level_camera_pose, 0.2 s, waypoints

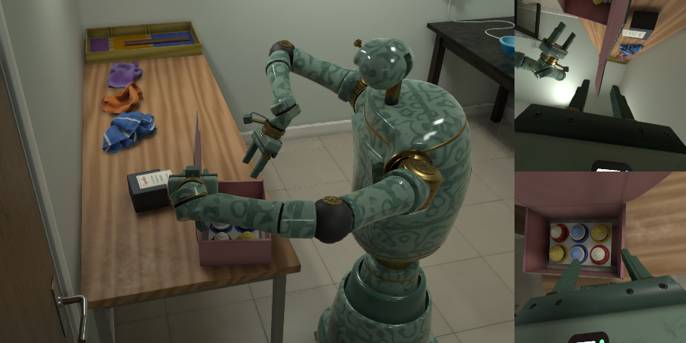R -9 907 1377, -48 86 -15, -29 1 96, 74. L -144 751 1104, -7 30 95, -100 0 -7, 39. Base. Camera 1083, 1 56 83, 100 -1 0
R498727594452586485471501596074 L464688526493530595400500493039 B500500500

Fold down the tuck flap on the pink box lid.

R496725597452586483469501595050 L464687529493530595400500493039
